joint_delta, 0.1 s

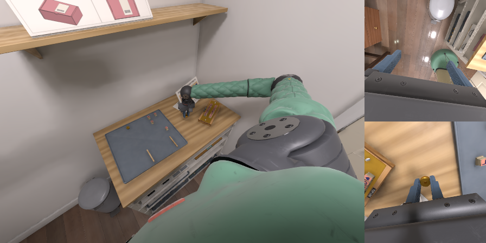R joints 39 73 -62 112 68 -75 -131, 612 -480 88, 0 0 -100, 18 98 0, 23. L joints -9 83 3 128 81 -89 37, 522 506 284, 0 0 -100, 0 -100 0, 110. Torso joints 828. Base. Head -38 49. Camera 120 -48 783, 51 -41 -76, -62 -78 0

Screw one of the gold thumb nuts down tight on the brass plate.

R473562498513523547430491 L503500497500500499500500 B500500500 E501500
